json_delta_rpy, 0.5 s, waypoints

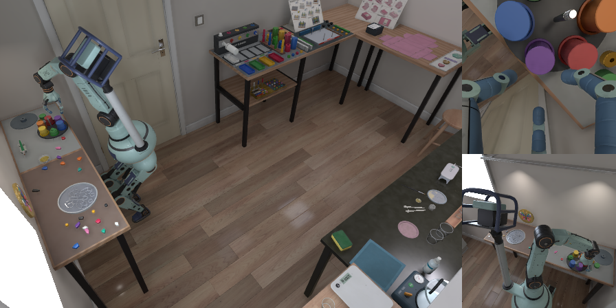R 213 -313 100, 2 0 -100, 37 -93 1, 63, tips 0 -40 146, 35 20 147, -34 19 146. Base. Camera 294 1712 1411, -42 -56 -71, -80 59 1

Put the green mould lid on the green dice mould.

{"arm": {"position": {"x": 68.8, "y": -97.0, "z": -11.5}, "rotation": {"roll": -0.1, "pitch": 1.2, "yaw": 2.1}, "grip": 0.45, "thumb": {"thumb_x": 0.0, "thumb_y": -0.2, "thumb_z": -0.1}, "index": {"index_x": 0.3, "index_y": -0.1, "index_z": -0.1}, "middle": {"middle_x": -0.1, "middle_y": 0.0, "middle_z": -0.1}}}
